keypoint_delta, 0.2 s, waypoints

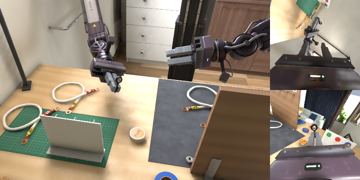R -51 411 514, 33 6 -94, -86 -38 -33, 5. L 120 337 573, -97 24 7, -24 -85 -47, 44. Camera 555, 2 63 77, 100 -2 0

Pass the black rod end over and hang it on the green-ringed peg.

R509502490450518485455528495 L500500500500500500500500500
